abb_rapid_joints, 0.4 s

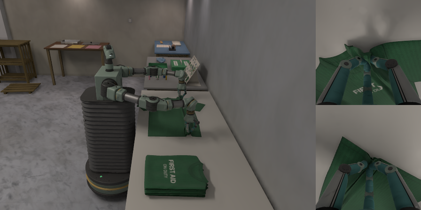R joints 83 27 -81 43 114 -105 -131, 668 -313 41, 4 0 -100, -100 0 -4, 2, tips 0 -10 146, 5 6 144, -6 7 144. L joints 84 28 -84 44 116 -104 -132, 666 315 41, 4 0 -100, 100 0 4, 2, tips 0 10 146, 6 -7 145, -5 -7 145. Torso joints 301. Base. Camera 393 -1780 983, 2 90 -44, 100 -1 2
T_ROB_R: MoveAbsJ [82.9,27.2,-80.7,43.0,113.6,-105.4,-131.4], vmax, fine, tool0;
T_ROB_R: g_MoveTo 2.1;
T_ROB_R: Set_thumb [0.0,-10.3,146.2];
T_ROB_R: Set_index [5.5,6.1,144.2];
T_ROB_R: Set_middle [-5.6,6.7,144.3];
T_ROB_L: MoveAbsJ [83.9,28.1,-84.1,44.0,115.9,-103.5,-131.8], vmax, fine, tool0;
T_ROB_L: g_MoveTo 2.3;
T_ROB_L: Set_thumb [0.0,9.9,146.4];
T_ROB_L: Set_index [5.7,-7.0,144.7];
T_ROB_L: Set_middle [-5.3,-6.7,144.8];
Set_torso [301.0];
Set_base [0.0,0.0,0.0];

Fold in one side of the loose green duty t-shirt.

T_ROB_R: MoveAbsJ [84.8,30.8,-80.4,50.9,113.4,-105.3,-127.2], vmax, fine, tool0;
T_ROB_R: g_MoveTo 0.0;
T_ROB_R: Set_thumb [0.0,5.4,137.2];
T_ROB_R: Set_index [1.0,0.2,141.0];
T_ROB_R: Set_middle [-1.2,0.2,141.1];
T_ROB_L: MoveAbsJ [86.0,31.3,-83.7,51.3,115.1,-103.5,-127.7], vmax, fine, tool0;
T_ROB_L: g_MoveTo 0.0;
T_ROB_L: Set_thumb [0.0,-5.8,137.5];
T_ROB_L: Set_index [1.0,-0.2,141.2];
T_ROB_L: Set_middle [-0.4,-0.1,141.3];
